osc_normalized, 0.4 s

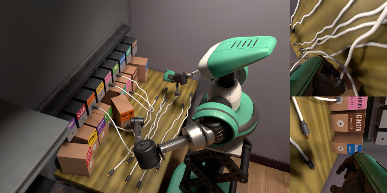R 395 -405 112, 2 -74 -67, 100 3 0, 15, tips 15 26 124, 15 69 125, 7 43 74, -10 41 66, -21 39 59. L 509 44 56, 79 -20 -58, 54 66 52, 3, tips 15 -34 124, 16 -60 125, 6 -45 63, -10 -42 56, -22 -41 51. Base. Camera 44 982 1264, 27 -68 -68, -93 -37 0

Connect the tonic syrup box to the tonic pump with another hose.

[0.000, 0.000, 0.000, 0.000, 0.000, 0.000, 0.69, 0.000, 0.000, 0.000, 0.000, 0.000, 0.000, 0.000, 0.000, 0.000, 0.000, 0.000, 0.000, 0.000, 0.000, 0.000, -0.106, -0.187, 0.002, -0.161, 0.096, 0.381, 1.00, 0.000, 0.000, 0.000, 0.000, 0.000, 0.000, 0.000, 0.000, 0.000, 0.000, 0.000, 0.000, 0.000, 0.000, 0.000, 0.000, 0.000, 0.000]
